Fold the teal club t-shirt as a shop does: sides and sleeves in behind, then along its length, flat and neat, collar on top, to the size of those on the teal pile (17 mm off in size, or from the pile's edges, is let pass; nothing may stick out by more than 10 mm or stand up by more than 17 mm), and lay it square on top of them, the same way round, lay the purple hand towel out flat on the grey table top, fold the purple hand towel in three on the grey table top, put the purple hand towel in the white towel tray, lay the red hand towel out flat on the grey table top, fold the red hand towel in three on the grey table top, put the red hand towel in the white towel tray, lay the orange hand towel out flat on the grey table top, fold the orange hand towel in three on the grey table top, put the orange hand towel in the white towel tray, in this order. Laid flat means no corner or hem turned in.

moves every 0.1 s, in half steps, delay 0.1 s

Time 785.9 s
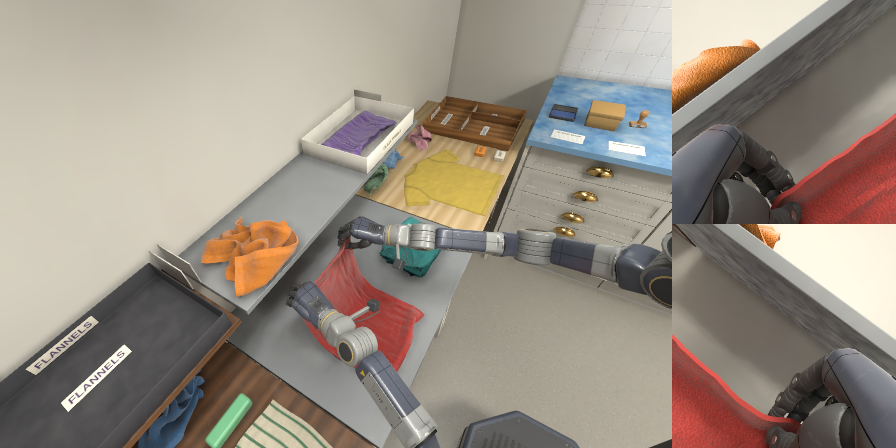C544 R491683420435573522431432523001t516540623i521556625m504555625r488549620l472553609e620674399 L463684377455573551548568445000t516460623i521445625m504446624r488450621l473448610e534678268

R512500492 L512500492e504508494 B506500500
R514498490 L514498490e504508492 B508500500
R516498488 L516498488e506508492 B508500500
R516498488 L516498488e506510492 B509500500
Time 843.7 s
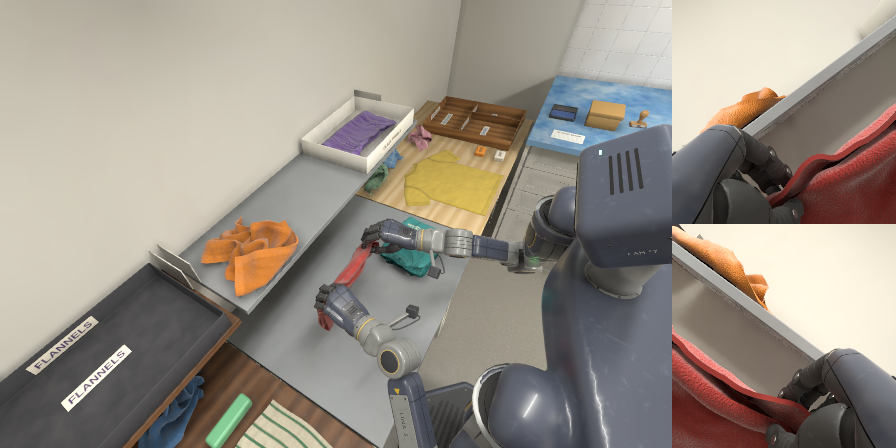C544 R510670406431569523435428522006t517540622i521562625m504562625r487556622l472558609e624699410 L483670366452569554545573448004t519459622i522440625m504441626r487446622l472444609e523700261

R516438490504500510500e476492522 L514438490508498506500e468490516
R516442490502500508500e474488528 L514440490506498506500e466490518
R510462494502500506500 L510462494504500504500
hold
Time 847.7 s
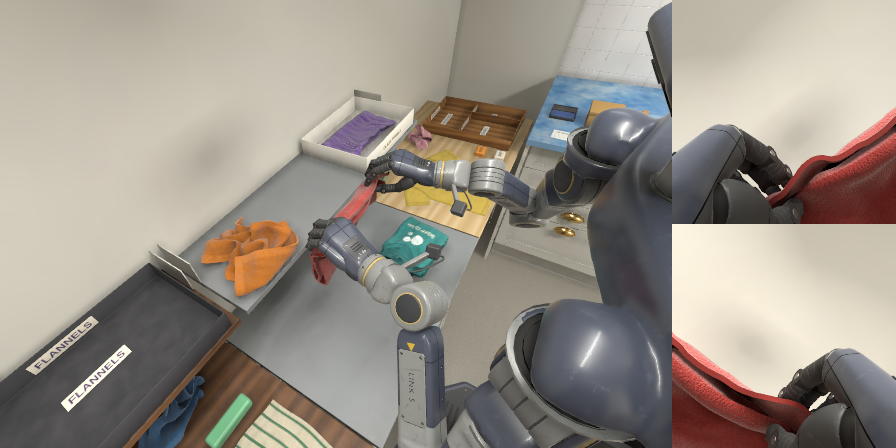C544 R513613404427564524439423520006t517541622i520562625m504562625r487556622l472558609e617653416 L486614365449564557543576452003t519459622i522440625m504441626r487446622l472444609e514654265

R502460498e500460500 L502458498e502460500
R502460498e502460498 L502460498e502460500
R504462498e504462496 L502462498e504462498
R504468500e508466490 L502468498e512466494
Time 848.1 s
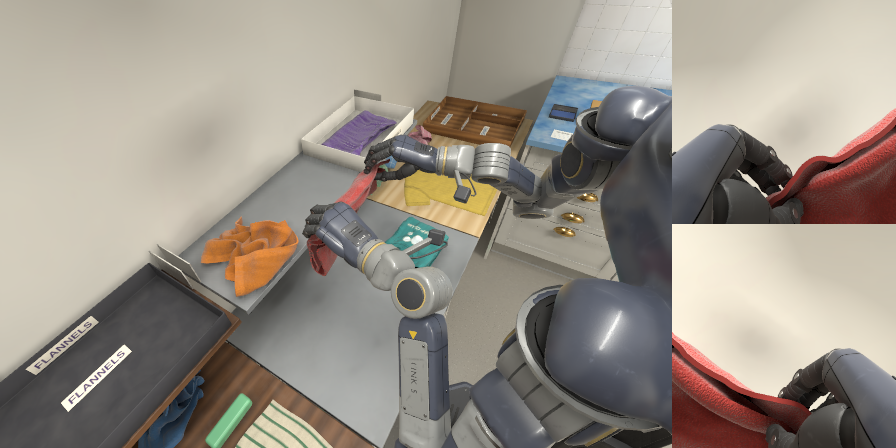C544 R513605404427564524439423520006t517541622i520562625m504562625r487556622l472558609e618644416 L486605365449564557543577452003t519459622i522440625m504441626r487446622l472444609e515645265

R502478500e510474488 L502478498e514474492
R502488498e506486494 L502488498e508486496
Le502496500
hold
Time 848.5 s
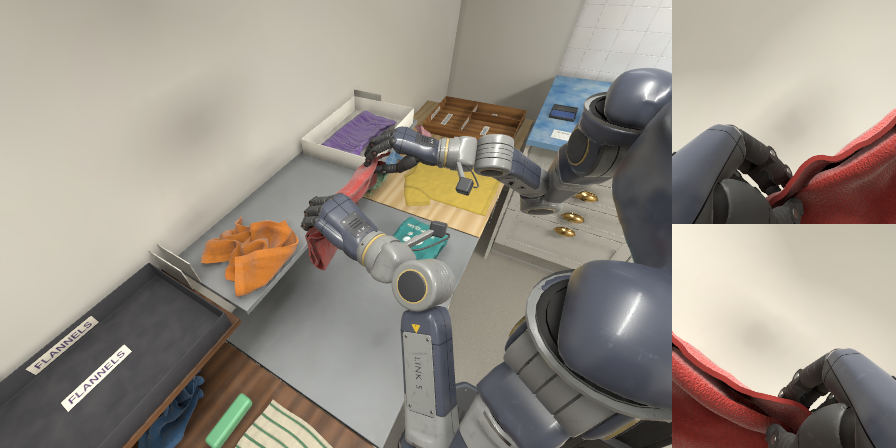C544 R513602404427564524439423520006t517541622i520562625m504562625r487556622l472558609e619641414 L486602365449564557543577452003t519459622i522440625m504441626r487446622l472444609e517642264

hold
hold
hold
hold
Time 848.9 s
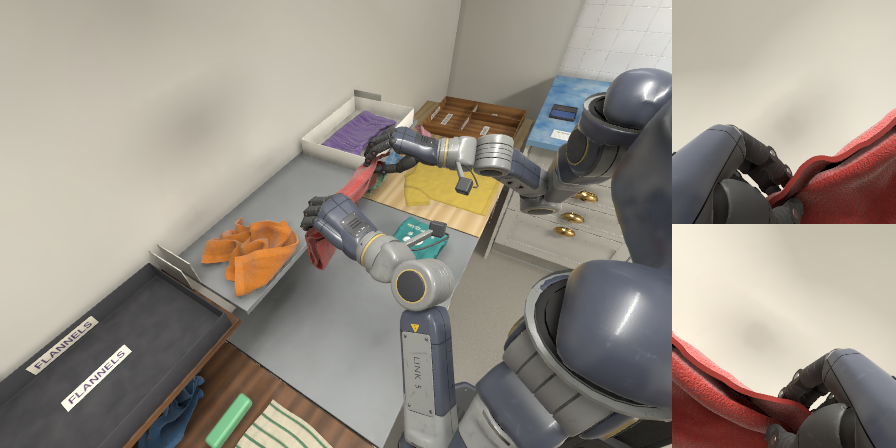C544 R512602404427564524439423520006t517541622i520562625m504562625r487556622l472558609e619641414 L486602365449564557543577452003t519459622i522440625m504441626r487446622l472444609e517642264

B500497500
B499491500
B498483500
B498475500
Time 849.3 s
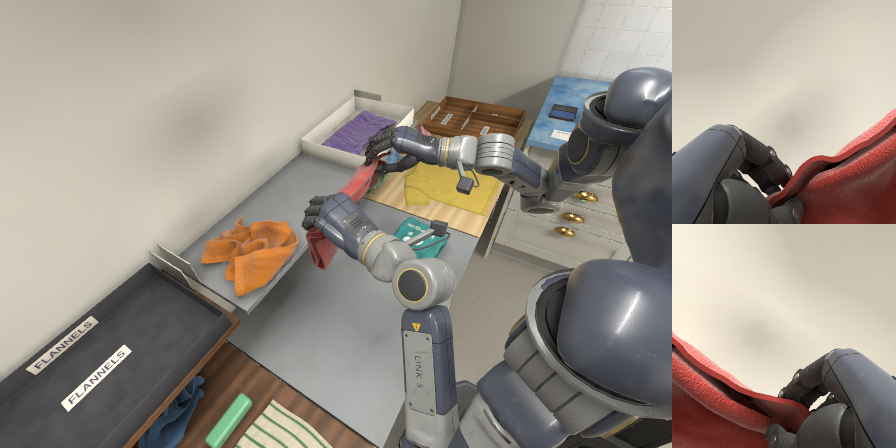C544 R514602406427564525439423520006t517541622i520562625m504562625r487556622l472558609e622641417 L487602367450564558543577452003t519459622i522440625m504441626r487446622l472444609e519642267

B497468500
B496461500
B496454501
B495449501
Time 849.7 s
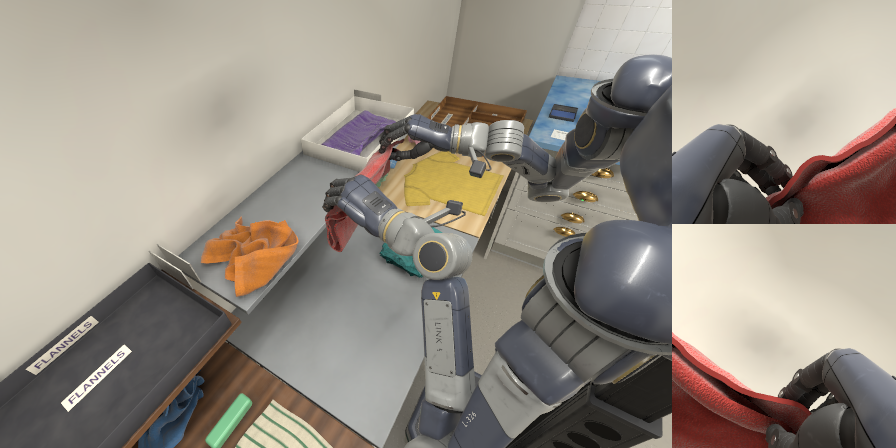C544 R525602420427564524439423520006t517541622i520562625m504562625r487556622l472558609e632641430 L498602381449564557543577452003t519459622i522440625m504441626r487446622l472444609e530642280

B495445500
B494442500
B494439501
B494437501
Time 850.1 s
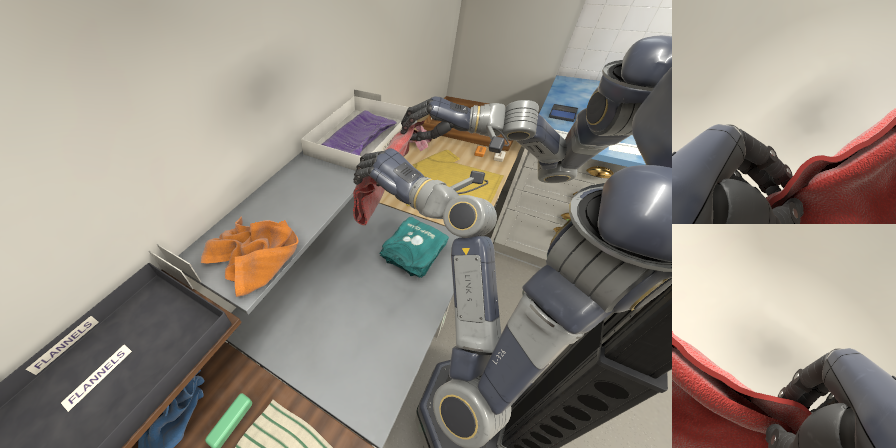C544 R541602440427564524439423520006t517541622i520562625m504562625r487556622l472558609e648641450 L515602400449564557543577452003t519459622i522440625m504441626r487446622l472444609e546642300

B494435500
B494436500
B494437501
B495440501
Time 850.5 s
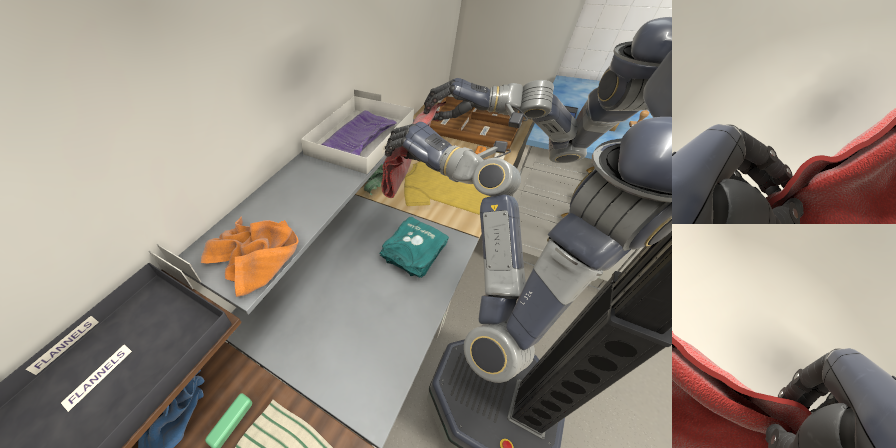C544 R559602463427564524439423520006t517541622i520562625m504562625r487556622l472558609e666641472 L533602423449564557543577452003t519459622i522440625m504441626r487446622l472444609e564642322

B495443500
B495447500
B495452501
B496458501
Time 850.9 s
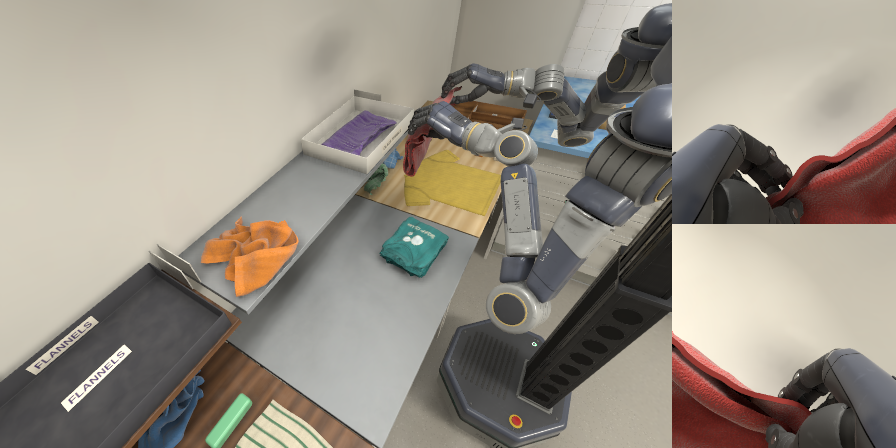C544 R576602483427564524439423520006t517541622i520562625m504562625r487556622l472558609e681641491 L549602444449564557543576452003t519459622i522440625m504441626r487446622l472444609e579642341

B497464500
B497471500
B498479500
B499487500
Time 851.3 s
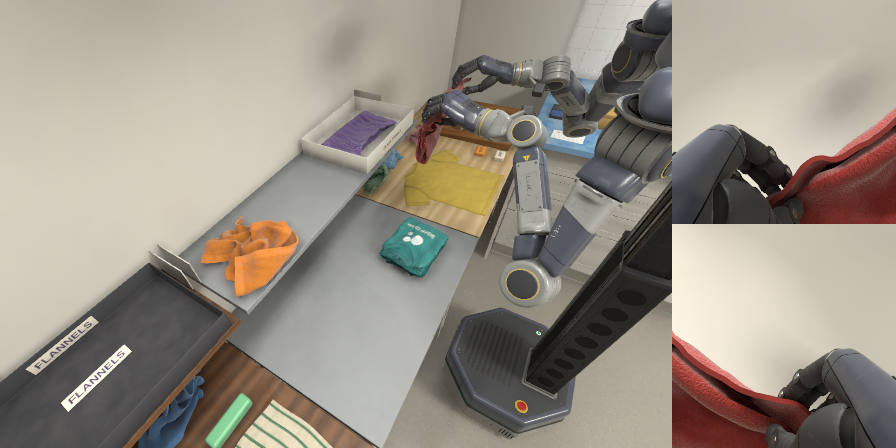C544 R583602492427564524439423520006t517541622i520562625m504562625r487556622l472558609e689641502 L556602452449564557543576452003t519459622i522440625m504441626r487446622l472444609e587642351

L498500492 B499494500
hold
hold
hold
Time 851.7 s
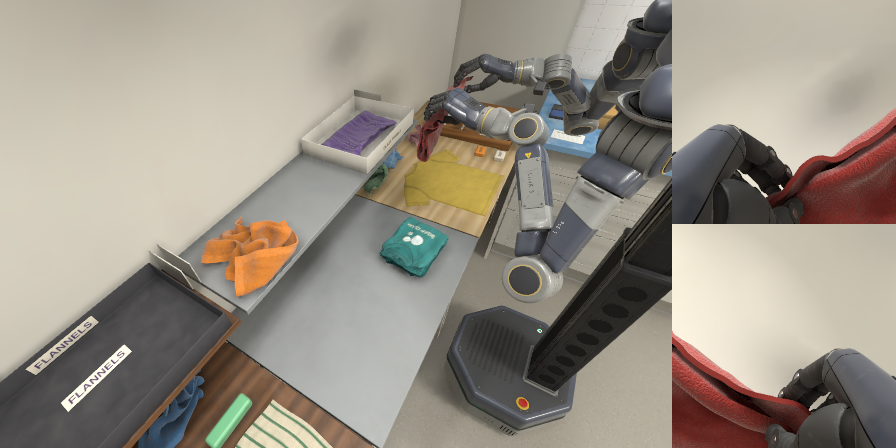C544 R583602492427564524439423520006t517541622i520562625m504562625r487556622l472558609e690641503 L557602453449564557543577452003t519459622i522440625m504441626r487446622l472444609e588642352

hold
hold
hold
hold
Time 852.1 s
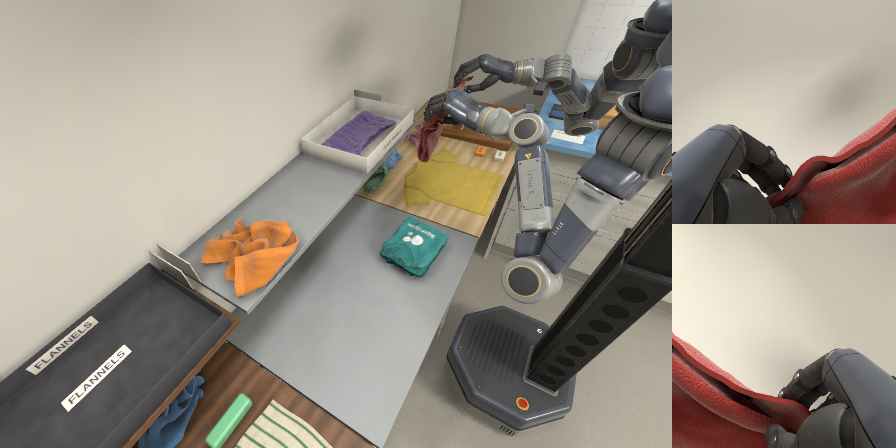C544 R583602493427564524439423520006t517541622i520562625m504562625r487556622l472558609e690641503 L557602453449564557543577452003t519459622i522440625m504441626r487446622l472444609e588642352

hold
R480480514 L480480512
R460460532 L460460530
R448456542 L450456542
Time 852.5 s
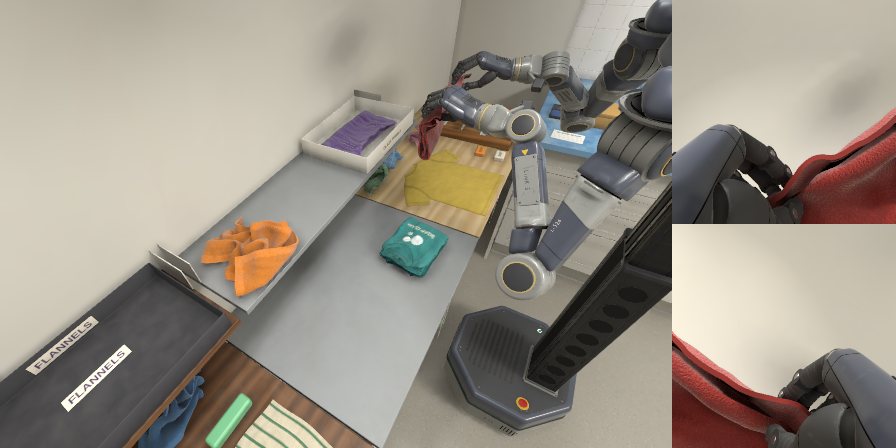C544 R579598496427564524439423520006t517541622i520562625m504562625r487556622l472558609e684637509 L553598456449564557543577452003t519459622i522440625m504441626r487446622l472444609e580638356

R446460544e450448558 L448460542e426446530
R448466540e458452546 L448466538
R450474536500502502500e464462532 L450474536500502502500
R448484536500502500500 L448484534
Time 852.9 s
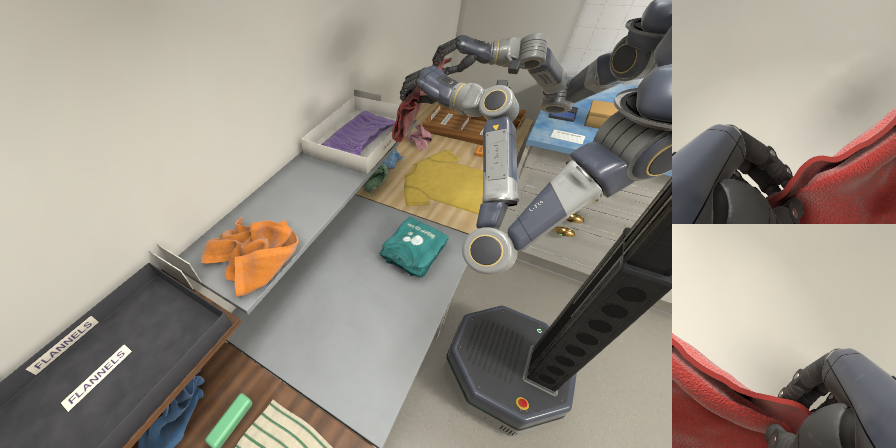C544 R566591505427565524439424520006t517541622i520562625m504562625r487556622l472558609e673626520 L540591466449565557543576451003t519459622i522440625m504441626r487446622l472444609e566627362

R442490538 L442490536500500500500
R436494542500500500500 L436494542
R434496544 L432496546500500500500
R434496546500500498500e464466514 L432498546498500500500e474466526
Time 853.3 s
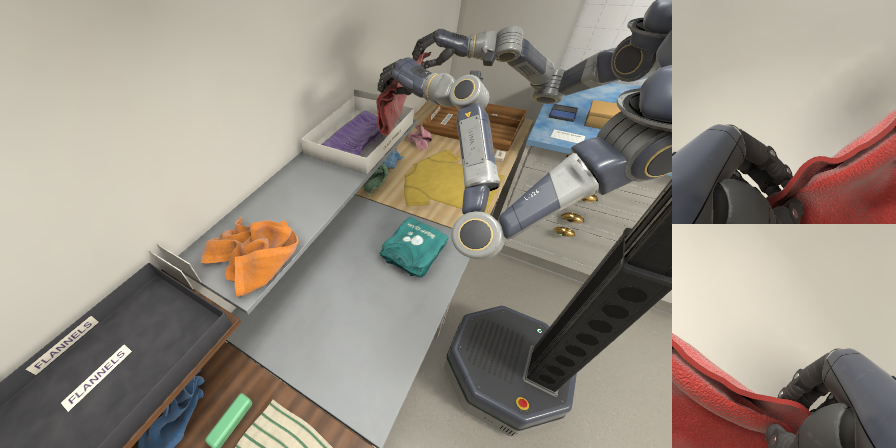C544 R552590515428565524438424521006t517541622i520562625m504562625r487556622l472558609e665620523 L526589475450566557543575451003t519459622i522440625m504441626r487446622l472444609e561621368

R436498544e464462514 L434498542e474462526
R438496542500500500500e464466510 L438498540500500500500
R442498538500500500500 L442498538500500498500
R444500536500500496500 L444500536498500498500
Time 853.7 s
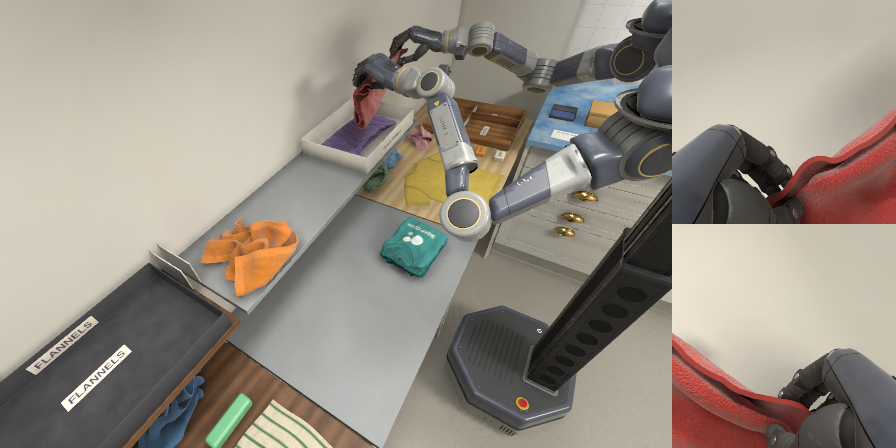C544 R537589524429567523437426521006t517540622i520562625m504562625r487556622l472558609e657612526 L511589485451567556544574450003t519459622i522440625m504441626r487446622l472444609e555613374

R444504538500500494500 L444504536496500498500
R444506538498500494500 L444506536494500496500
R446508536498500494500 L444508536494500496500
R450510534498500496500i500490497e462462496 L448512534496500496500e490460536
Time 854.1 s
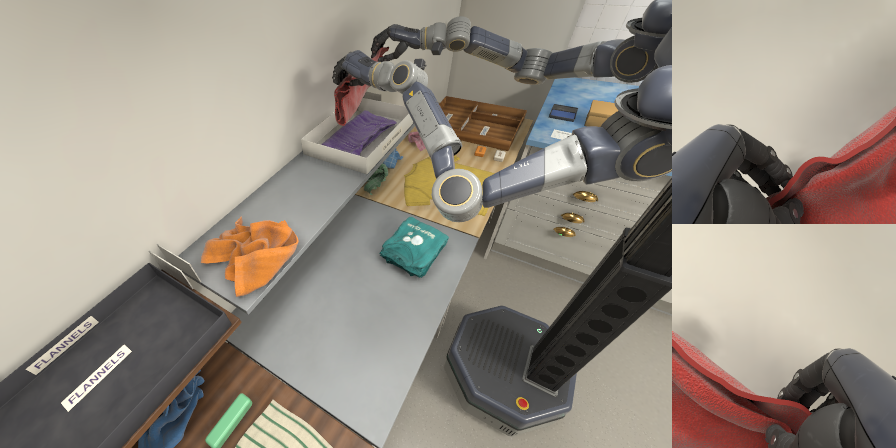C544 R524590533433571522433429522006t517540622i520562625m504561625r487556622l472558609e649604526 L498590493453571553547571447003t519459622i522440625m504441626r487446622l472444609e552604382

R454514530500502494500e464462494 L454514530496498498500t499488495
R462516526500502494500 L462514524494498498500
R468516522498500494500 L468516520494500496500
R476516518498500494500 L474516516496500496500
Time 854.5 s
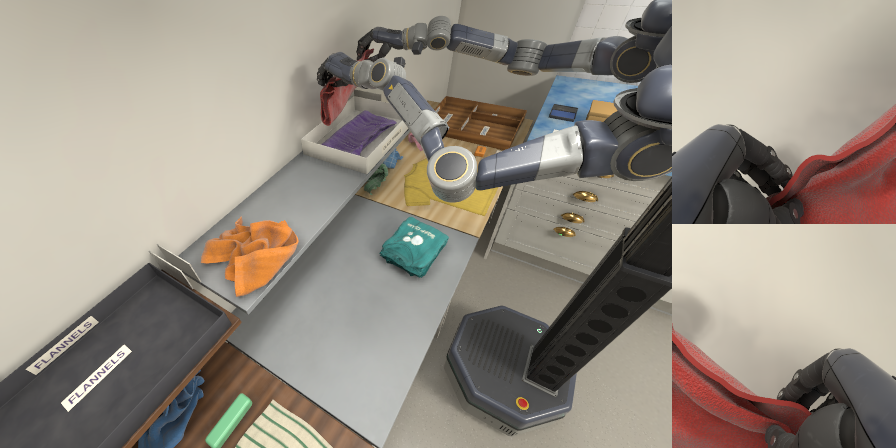C544 R515594539436574521430433524006t517540622i521561625m504561625r487556622l472558609e642597524 L489594500456574550549567444003t519459622i522440625m504441626r487446622l472444609e551597389

R480518514500500496500l500499500 L478520512496500496500
R484524512500500496500 L482524510496500498500
R486530508498500494500 L486528510496500498500
R490532506498500494500 L490532506496500496500
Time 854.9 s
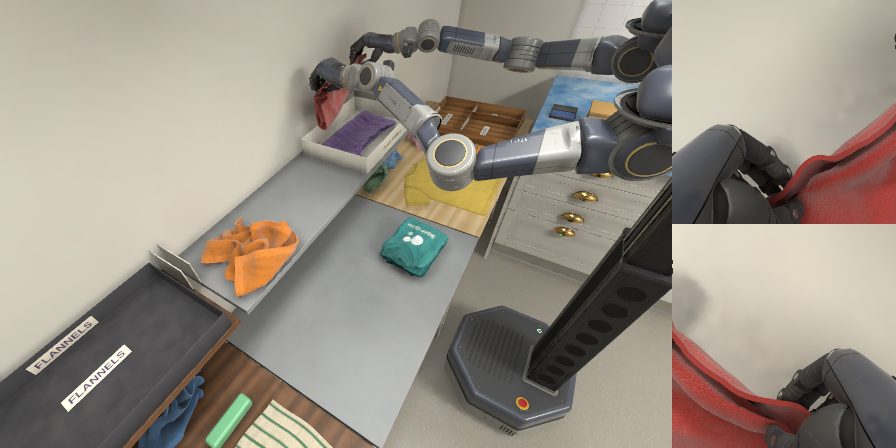C544 R510600542439577520427436524006t517539622i521561625m504561625r487556622l472557609e637594522 L484600503458577548551564442003t519459622i522440625m504441626r487446622l472444609e552595393

R494530504498500496500i500490497 L496532504496500496500
R500518500 L500518500
R504506498500500498500
R504498496t500513495r500499500 L504498496
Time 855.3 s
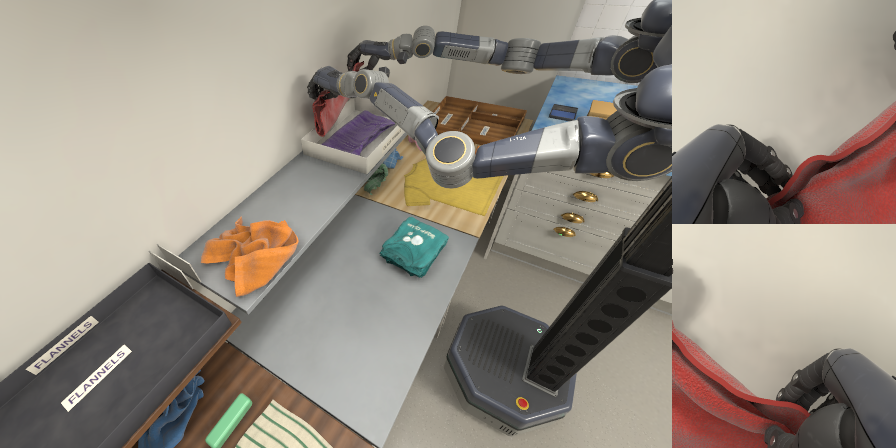C544 R509604543441579519425438525006t517539623i521560625m504561625r487556622l472557609e636595521 L483604503459579546552562441003t519459622i522440625m504441626r487446622l472444609e552596395

hold
hold
hold
R504498496 L504498498
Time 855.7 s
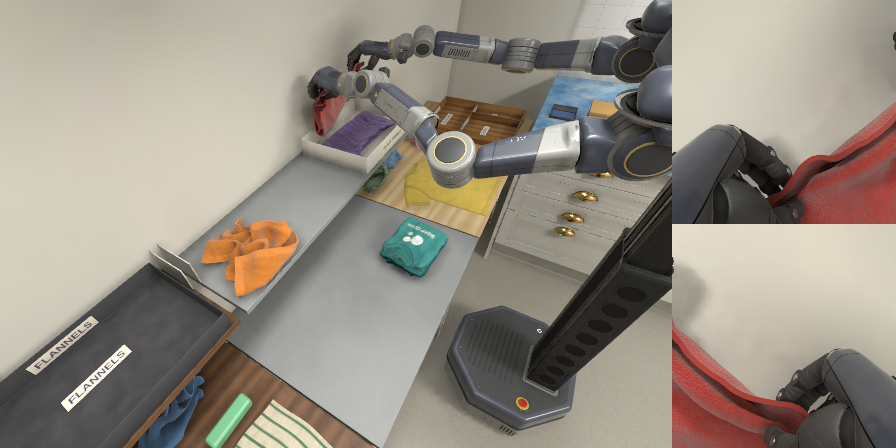C544 R509604543442579519425438525006t518539623i521560625m504561625r487555622l472557609e636595521 L483604503459579546552562441003t519459622i522440625m504441626r487446622l472444609e552596395

L506496496
R506498496
hold
hold
hold
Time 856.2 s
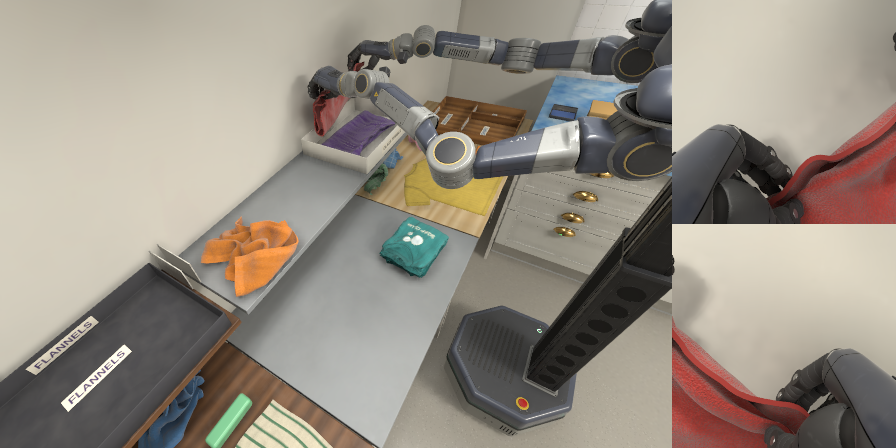C544 R509604543442579519425438525006t518539623i521560625m504561625r487555622l472557609e636595521 L483604503459579546552562441003t519459622i522440625m504441626r487446622l472444609e552596394

hold
hold
hold
hold
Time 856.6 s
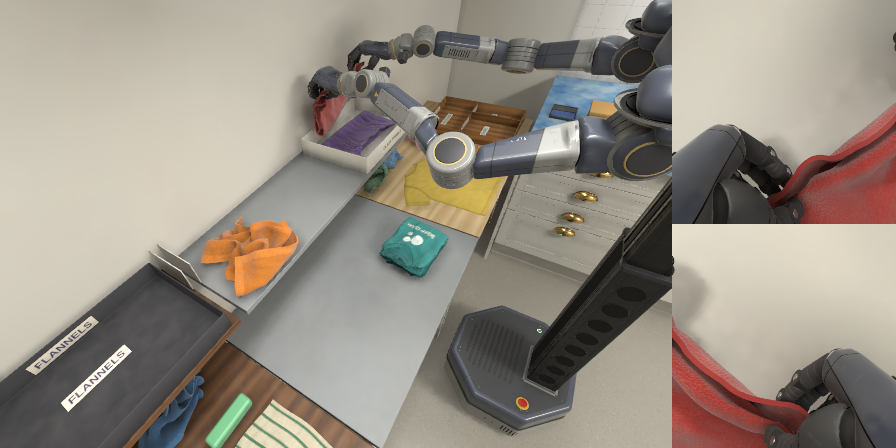C544 R509604543442579519425438525006t518539623i521560625m504561625r487555622l472557609e636595521 L483604503459579546552562441003t519459622i522440625m504441626r487446622l472444609e552596395

hold
hold
hold
hold
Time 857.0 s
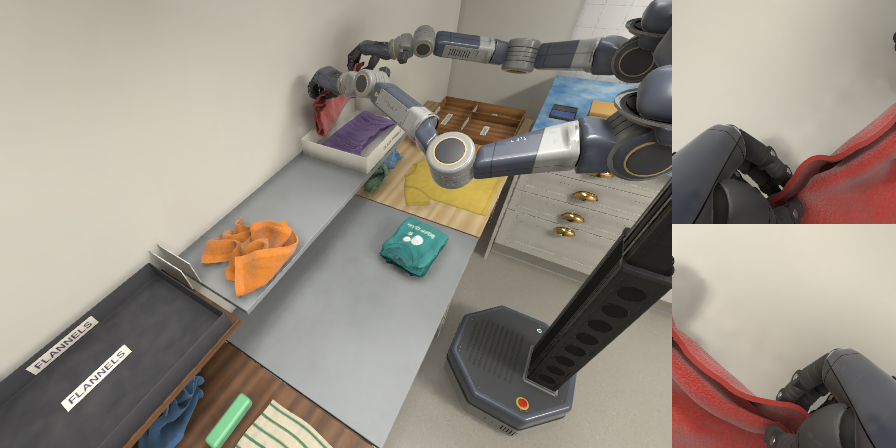C544 R509604543442579519425438525006t518539623i521560625m504561625r487555622l472557609e636595521 L483604503459579546552562441003t519459622i522440625m504441626r487446622l472444609e552596394

hold
hold
R512500490 L502500498
R520500484500500498500 L500502500
R522502486498500496500 L500504502
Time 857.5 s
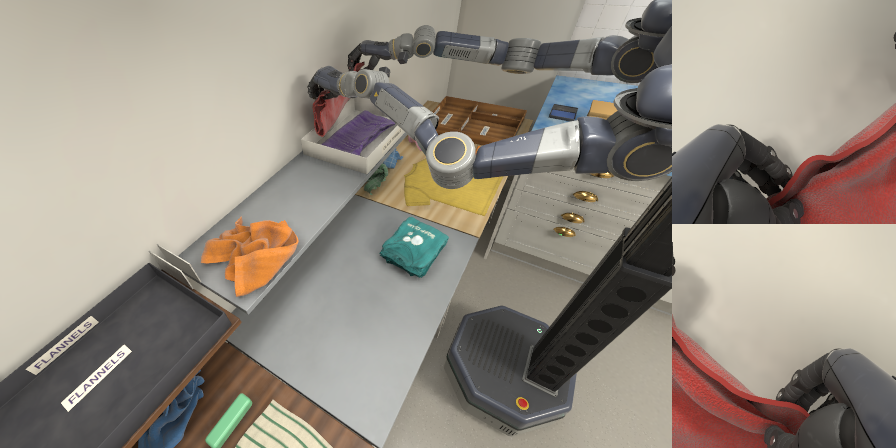C544 R511605541442579519425439525006t518539623i521560625m504561625r487555622l472557609e638596522 L482604503459579546552562441003t519459622i522440625m504441626r487446622l472444609e552596395

R520504486 L500506500
R520508488498500498500e508502506 L502508498
R518510488498500496500 L504510498
R514516490500500494500m500495498 L504514496498500498500
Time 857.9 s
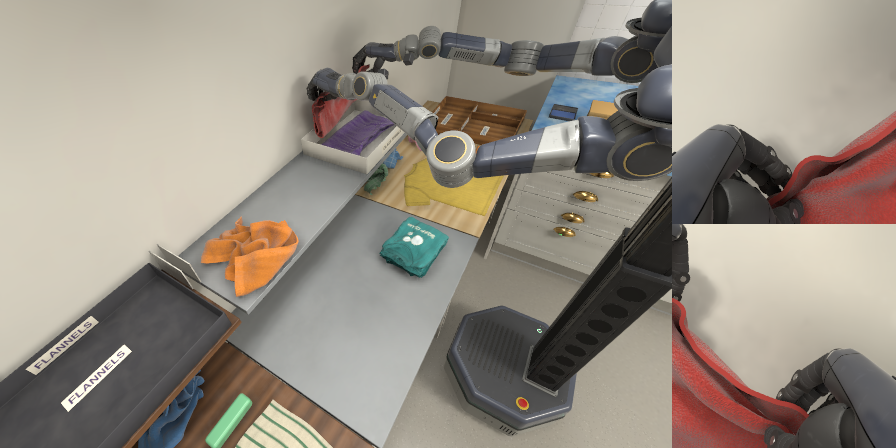C544 R514606539443580518424441525006t518539623i521560625m504561625r487555622l472557609e641597523 L482606504459579546552562441003t519459622i522440625m504441626r487446622l472444609e553596396

R512524490498500494500 L504518494496500498500
R512530492498500494500 L506524494496500498500
R514534492498500492500 L510528492496498496500
R518534490498500492500 L516530488494498494500e500504494
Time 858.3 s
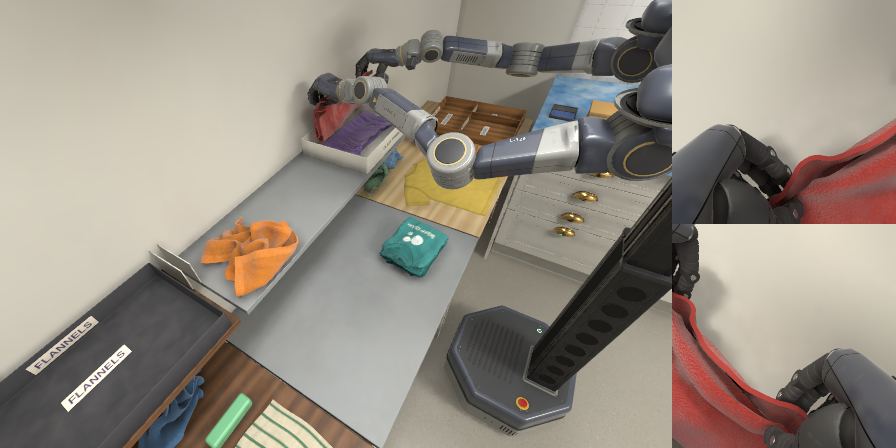C544 R516612537447583517421445526006t518539623i521560625m504560625r487555622l472557609e642600523 L483611503461581544553559439003t519459622i522440625m504441626r487446622l472444609e553598395

R520532488496500490500 L522528482492500494500
R520532486496500488500 L530530478492500494500
R522530484498500488500 L532532476492500492500i499511497
R522530484496500488500 L532532476490500492500
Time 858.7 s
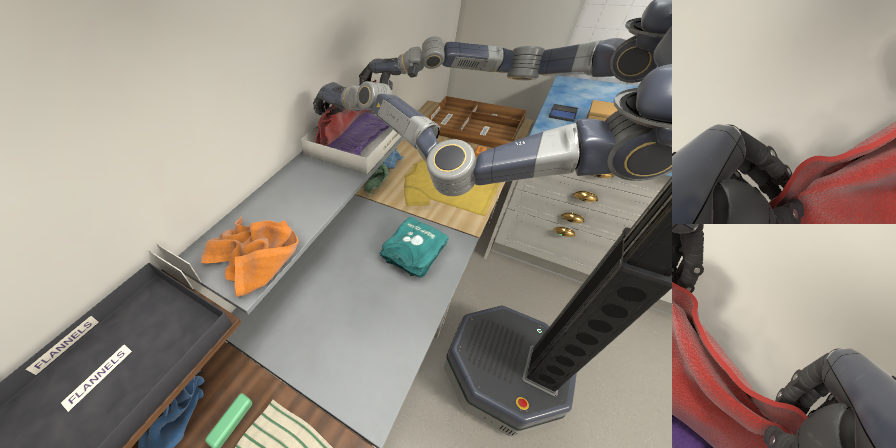C544 R520620535454587515417452527006t518539623i522560625m504560625r487555622l472557609e644603523 L488618500465585540556553437003t519459622i522441625m504441626r487446622l472444609e553601391

R522528486496500490500 L530530478490500492500r500501499
R522526486496500490500 L530528480490500490500t499486495l500501500
R522526486496500488500e502496502 L528526482488500490500m500505498r500501500
R520524486496500488500 L528526482488500490500
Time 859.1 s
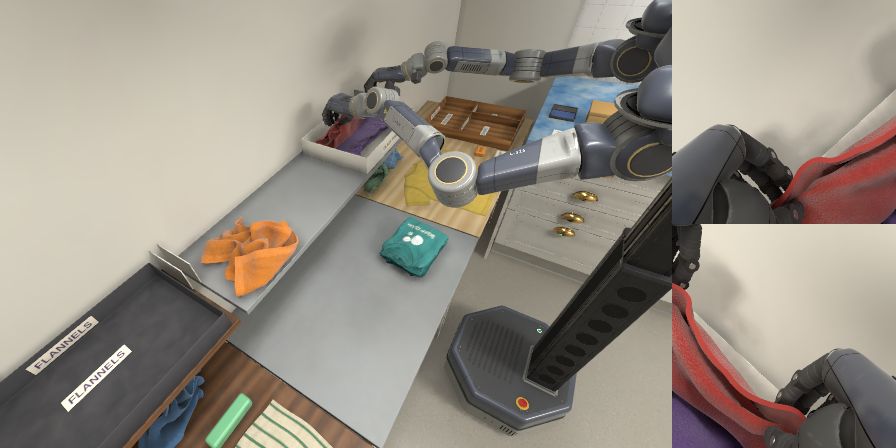C544 R525627532461591513413459529006t518539623i522560625m504560625r487555622l472557609e645604524 L494625496471590533559544433004t518460623i522442625m504442625r487447621l472445609e553604388

R520522486496500488500 L528526482490500492500t499485494i499511496r500501500
R520524486496500488500 L526526482490500492500m501505498
R520522486496500488500 L524524482488500490500
R520522486496500488500 L524524484488500490500
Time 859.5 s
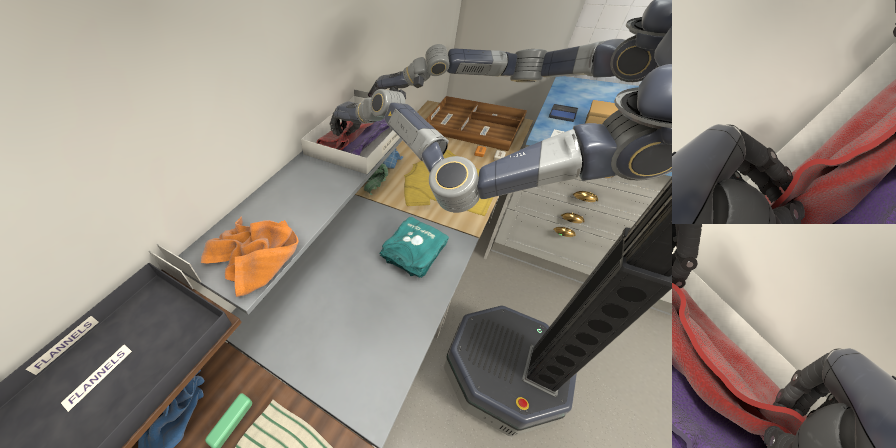C544 R529633529471595509410469530006t518539623i521560625m504560625r487555622l472557609e646604524 L500632492478594525562533429003t518460623i521442625m504443625r487447622l472445609e553605386

R518522488496500488500 L522524486488500490500
R518520488496500488500 L522524486488500490500l500501500
R518518488498500488500 L520520486490500490500
R512510492 L514510490494500494500e496492504
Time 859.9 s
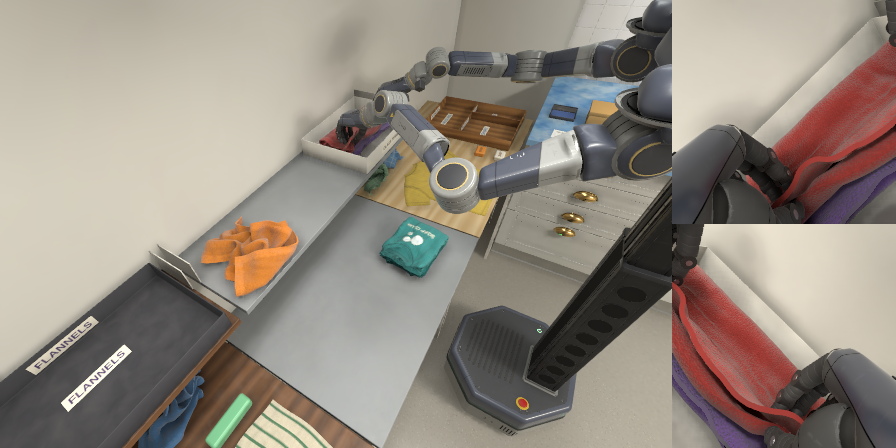C544 R533637527478597507408477531006t518539623i522559625m504560625r487555622l472557609e646605524 L504637489484597517564523427003t518461623i521442625m504443625r487447622l472446609e554606386

hold
L502498498
R502498500498500500500
hold
